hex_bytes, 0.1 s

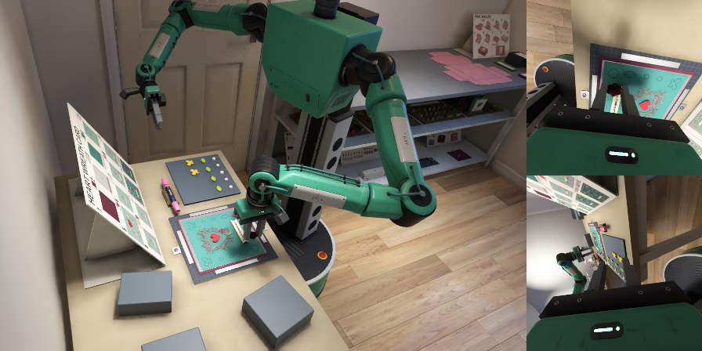R -269 721 1145, 39 44 -81, -18 90 40, 31. L 77 760 706, -1 100 1, -90 0 -43, 26. Base. Camera 1666, 9 62 78, 99 -14 0

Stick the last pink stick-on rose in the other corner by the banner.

800800800800800800B748447F2826800800800D10800800800
